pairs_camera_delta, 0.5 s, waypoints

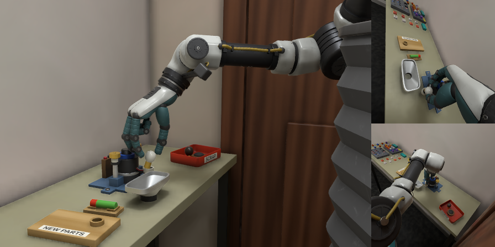R -79 56 811, 0 98 18, -91 7 -40, 26, tips 15 26 125, 24 67 126, 6 68 125, -10 40 66, -22 39 59. Base. Camera 284, 0 -98 -18

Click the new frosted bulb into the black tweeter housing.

position x=+0 y=-3 z=+0 rotation rx=-0.1 ry=+0.0 rz=+0.0 grip=-1 thumb thumb_x=+0 thumb_y=+0 thumb_z=+0 index index_x=+0 index_y=+0 index_z=+0 middle middle_x=+0 middle_y=+0 middle_z=+0 ring ring_x=+0 ring_y=+1 ring_z=-1 little little_x=+0 little_y=+0 little_z=+0 | base forward=+0 left=+0 turn_left=+0.0
